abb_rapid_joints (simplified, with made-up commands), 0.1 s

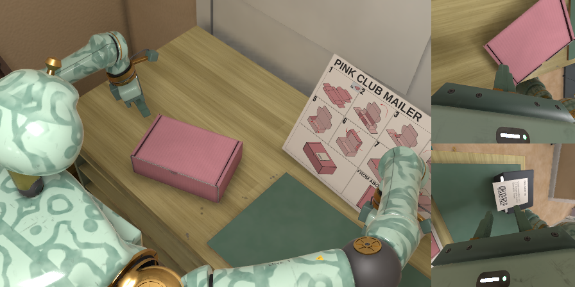R joints 108 48 -125 69 152 -124 146, 449 -440 150, -47 -11 -88, -88 0 47, 46. L joints 49 40 -35 109 111 -125 55, 475 206 147, 15 -28 -95, -59 -80 14, 0. Torso joints 384. Base. Camera -123 -482 1118, 50 38 -78, 61 -79 0
T_ROB_R: MoveAbsJ [108.1,48.4,-124.7,68.7,151.9,-123.6,146.0], v10, fine, tool0;
T_ROB_R: g_MoveTo 45.6;
T_ROB_L: MoveAbsJ [48.9,40.2,-34.8,109.2,110.6,-124.8,55.4], v10, fine, tool0;
T_ROB_L: g_MoveTo 0.0;
Set_torso [384.5];
Set_base [0.0,0.0,0.0];

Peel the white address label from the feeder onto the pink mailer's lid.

T_ROB_R: MoveAbsJ [107.4,48.0,-125.8,64.3,152.4,-126.1,148.3], v200, fine, tool0;
T_ROB_L: MoveAbsJ [49.2,40.3,-34.9,109.5,111.1,-125.0,55.7], v20, fine, tool0;
T_ROB_L: g_MoveTo 0.1;
Set_torso [382.4];
Set_base [0.0,0.2,0.0];
